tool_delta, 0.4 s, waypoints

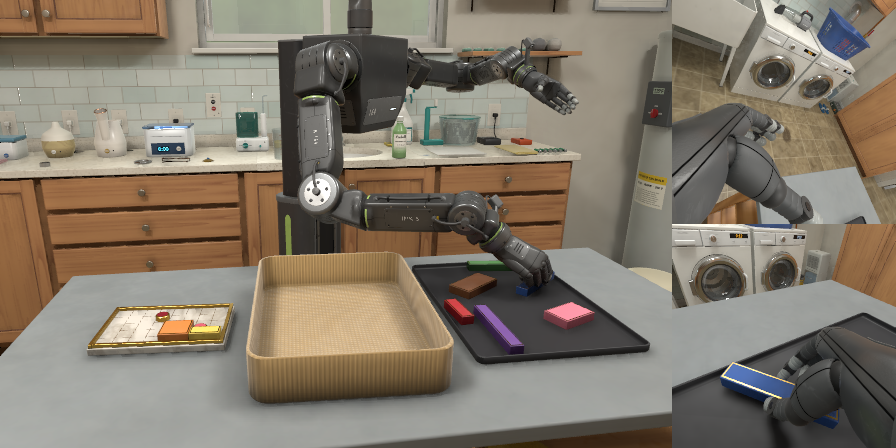R 393 397 942, 41 82 40, 70 0 -72, 11, tips 12 23 105, 12 56 105, 5 37 60, -8 34 53, -18 33 48. L 553 67 1323, -9 33 -94, -93 -36 -4, 81, tips 13 10 103, 18 -89 104, 3 -89 105, -11 -90 102, -24 -88 86. Base. Camera 1221, 0 29 96, 100 1 0

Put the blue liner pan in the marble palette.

R513497472499500501489t500503500i500497500m500500500r500500499l500500500 L500500500500500500500 B500500500
